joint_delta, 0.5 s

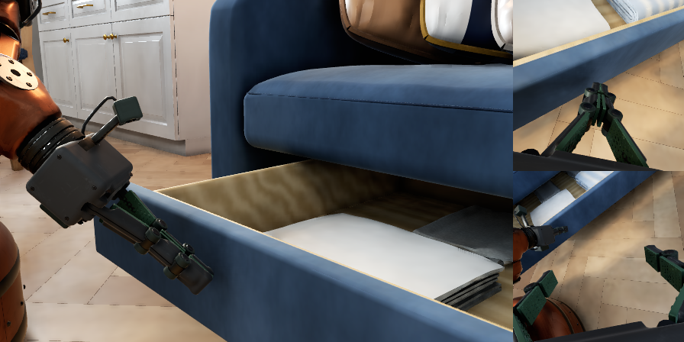R joints 0 -3 -13 130 35 -82 131, 470 -23 268, 27 72 -64, 90 -42 -9, 138. L joints -5 7 -22 90 -59 -56 -82, 449 327 84, 51 52 -69, 72 -70 0, 0. Torso joints 72. Camera 854 61 306, -73 64 -23, 66 75 0

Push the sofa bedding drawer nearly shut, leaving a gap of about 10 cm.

L497514509505514510496501
